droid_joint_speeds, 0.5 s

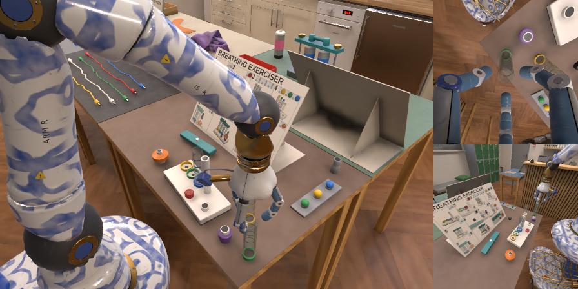R joints 2 6 -33 128 5 47 -47, 336 -178 150, 0 0 -100, 99 16 0, 48, tips 0 -32 147, 27 16 147, -28 16 147. Torso joints 503. Base. Camera -23 -377 658, 62 49 -61, 59 -80 -3

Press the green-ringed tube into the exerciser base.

[0.03, 0.09, 0.02, 0.05, 0.08, -0.12, -0.07, 0.74, 0.000, 0.007, -0.002, -0.008, -0.006, -0.003, 0.008, -0.005, -0.002, 0.000, 0.000, 0.000, 0.000]
